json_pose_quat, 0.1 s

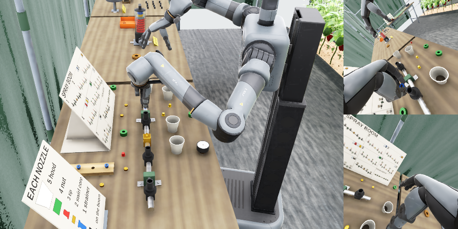R 505 2 1119, 0 0 -100, 100 0 0, 96, tips 17 -13 122, 29 106 124, 6 107 125, -18 107 121. L 490 287 1000, 1 1 -100, -24 97 1, 7, tips 17 -35 123, 25 -60 124, 6 -56 125, -13 -42 58. Base. Camera 202 1356 1716, 14 -81 -57, -98 -18 2
{"right": {"position": [0.505, 0.002, 1.119], "rotation": [0.000, -0.707, -0.707, 0.000], "gripper": 0.096, "thumb": [0.017, -0.013, 0.122], "index": [0.029, 0.106, 0.124], "middle": [0.006, 0.107, 0.125], "ring": [-0.018, 0.107, 0.121]}, "left": {"position": [0.490, 0.287, 1.000], "rotation": [0.003, -0.121, 0.993, 0.004], "gripper": 0.007, "thumb": [0.017, -0.035, 0.123], "index": [0.025, -0.060, 0.124], "middle": [0.006, -0.056, 0.125], "ring": [-0.013, -0.042, 0.058]}, "base": [0.000, 0.000, 0.000]}

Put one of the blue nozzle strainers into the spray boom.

{"right": {"position": [0.505, 0.003, 1.120]}, "left": {"position": [0.490, 0.286, 0.996], "rotation": [0.003, -0.116, 0.993, 0.003], "gripper": 0.000, "thumb": [0.018, -0.039, 0.122], "index": [0.025, -0.058, 0.124], "middle": [0.006, -0.054, 0.123], "ring": [-0.013, -0.042, 0.059]}}
